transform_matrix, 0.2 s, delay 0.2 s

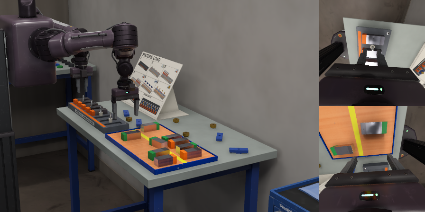R 408 -178 87, 0 0 -100, -100 1 0, 91. L 394 321 88, 0 0 -100, 100 0 0, 29. Base. Camera -493 -2098 744, 47 84 -28, 87 -49 0
right matrix: -0.009 -1.000 0.002 0.408 -1.000 0.009 -0.003 -0.178 0.003 -0.002 -1.000 0.087; gripper: 0.091
left matrix: -0.002 1.000 -0.001 0.394 1.000 0.002 -0.005 0.321 -0.005 -0.001 -1.000 0.088; gripper: 0.029
base: 0.000 0.000 0.000

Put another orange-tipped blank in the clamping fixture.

right matrix: -0.017 -1.000 0.001 0.436 -1.000 0.017 -0.004 -0.286 0.004 -0.002 -1.000 0.078
left matrix: -0.002 1.000 -0.001 0.394 1.000 0.002 -0.005 0.319 -0.005 -0.001 -1.000 0.088
